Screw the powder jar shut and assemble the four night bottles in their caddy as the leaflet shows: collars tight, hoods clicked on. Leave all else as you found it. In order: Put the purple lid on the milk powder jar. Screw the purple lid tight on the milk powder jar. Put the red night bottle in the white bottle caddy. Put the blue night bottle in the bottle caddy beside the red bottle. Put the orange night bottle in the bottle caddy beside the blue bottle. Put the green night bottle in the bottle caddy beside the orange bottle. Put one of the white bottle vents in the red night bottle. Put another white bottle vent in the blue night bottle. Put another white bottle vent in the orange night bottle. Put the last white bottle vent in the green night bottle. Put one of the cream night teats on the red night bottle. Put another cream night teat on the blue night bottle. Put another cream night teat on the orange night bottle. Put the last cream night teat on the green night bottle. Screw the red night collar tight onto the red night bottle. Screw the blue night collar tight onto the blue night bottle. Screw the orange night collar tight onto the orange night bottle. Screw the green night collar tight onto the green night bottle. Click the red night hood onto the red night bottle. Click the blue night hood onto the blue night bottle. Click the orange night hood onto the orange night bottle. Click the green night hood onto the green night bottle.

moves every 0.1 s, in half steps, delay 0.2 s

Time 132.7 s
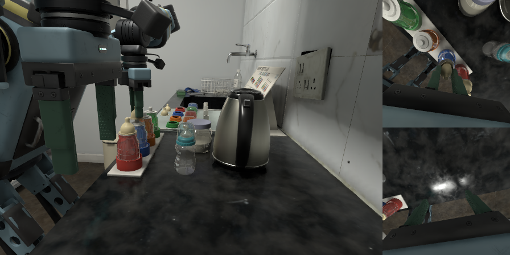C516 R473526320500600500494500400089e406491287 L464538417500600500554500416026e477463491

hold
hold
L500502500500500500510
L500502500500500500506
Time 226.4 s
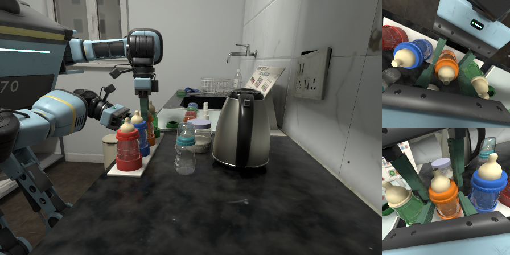C516 R467551438594534493493500400055e401537365 L465545437500600500487500599057e451485513

hold
hold
R500500500500502500517 L503498501500500500512
hold
L500500500
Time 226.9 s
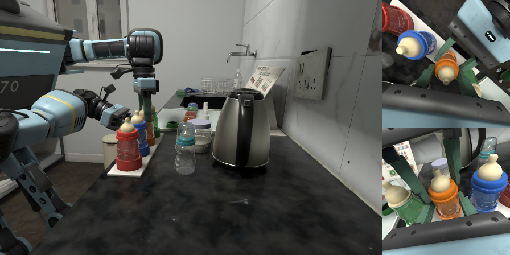C516 R467551437594534494493500400055e401537365 L466545437500600500460500592056e451485513

hold
hold
hold
R481494501 L500478500
R462486502 L501452502
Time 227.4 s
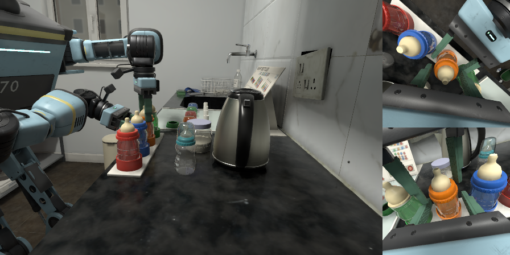C516 R467551437594534493493500400072e401537365 L466545437500600500460500592068e451485513

R446480506 L502428510
R441480514e502504510 L506420526500498500507
R458486542e511502539 L517438555500496500500
R482492569500500500500e515504567 L527472586500496500500
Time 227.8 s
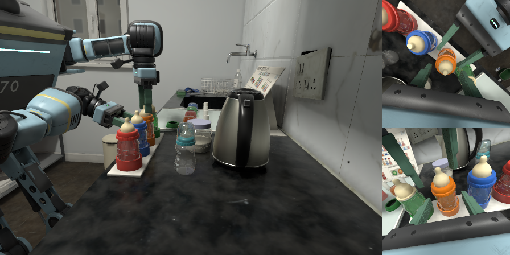C516 R460549438594534493493500400072e400538365 L466536438500600500460500592068e451480514

R496498583500498500500e514504580 L532506599500496500500
R502502581e512502575 L533530601
R504502561 L533542596
R503502540 L533544595500498500500e477518573
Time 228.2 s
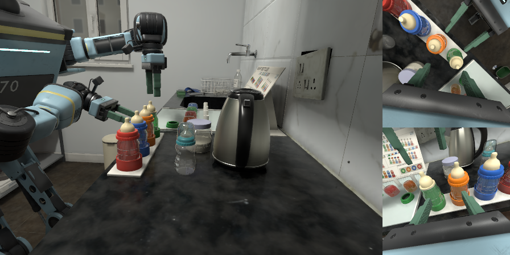C516 R454546451594534494493500400072e403539377 L471528454500600499457501590075e448478528

R502500521 L533546595
L530546593502498499500
R500500500 L527552586
L524552572502498499500
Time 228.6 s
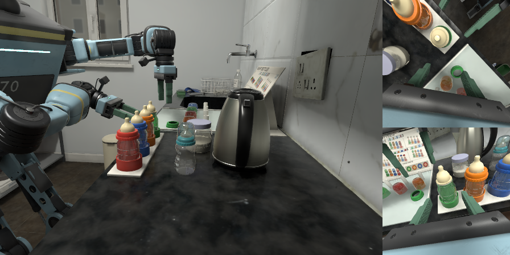C516 R455547460594534494493500400072e404539387 L479538475500600499456501590075e443483545

L517548549500496500500
L508538527
L504522509
hold
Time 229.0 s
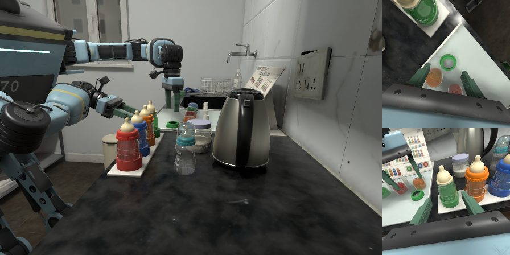C516 R455547461594534494494500400072e404539387 L484549491500600500454500589075e439488554

L500500500
hold
R504500499 L500502500
R519504495 L500518500
R537510490 L500536500
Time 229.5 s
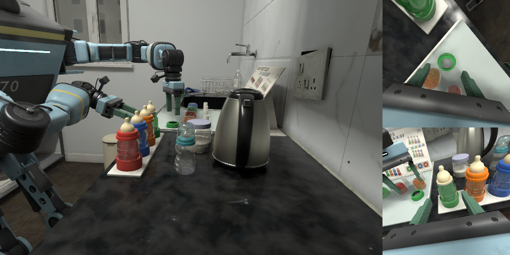C516 R455547460594534494494500400072e404539387 L484552492500600500454501589075e439490555

R548514490 L500548500
R547516494e505490491 L499552503
R540514497 L499544503
R529512497 L500530500
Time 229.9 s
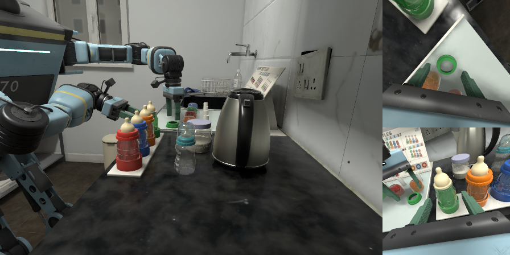C516 R462549459594534494493500400072e404539385 L484559492500600500454500589075e439492554

R514506499 L499516498
R504502500
hold
R500500500501500502473 L500498500500500500471
